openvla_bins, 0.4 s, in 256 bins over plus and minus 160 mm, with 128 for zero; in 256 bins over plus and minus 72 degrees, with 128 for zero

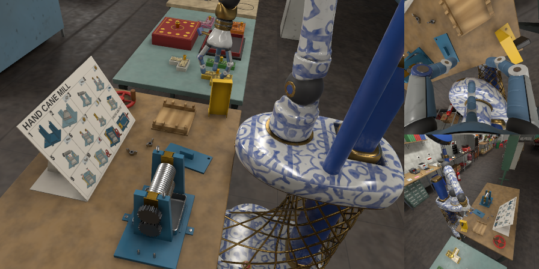R 42 -230 1123, -18 85 49, 92 -4 40, 62, tips 0 -39 146, 34 19 147, -34 19 146. Base. Camera 807, 8 -76 -65

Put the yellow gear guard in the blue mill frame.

149 101 184 92 144 127 111 128 128 128 128 128 128 128 128 128 128 128 128
